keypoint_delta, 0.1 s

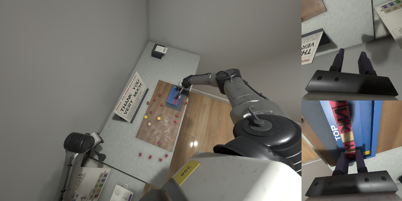R 273 916 467, -13 99 8, -90 -15 41, 23. L -299 668 7, 0 100 0, -77 0 -64, 40. Base. Head -40 69. Camera 965, 0 93 36, 100 0 0

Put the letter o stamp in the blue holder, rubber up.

R497502501485498506526506487 L500500500500500500500500500 B500500500
